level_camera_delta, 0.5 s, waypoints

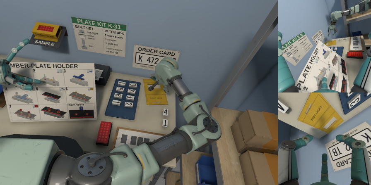R 186 647 666, 14 83 55, -28 -50 82, 72, tips 0 -45 147, 38 22 147, -38 22 147. L -357 478 507, 93 11 35, 36 -13 -92, 142, tips 0 109 127, 94 -55 130, -94 -55 130. Base. Camera 800, 7 75 66, 100 -9 0

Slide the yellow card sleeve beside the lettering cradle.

R490603567466445479501t500500500i500500500m500500500 L499500500500500500500t500501499i501499498m499499498 B500500500
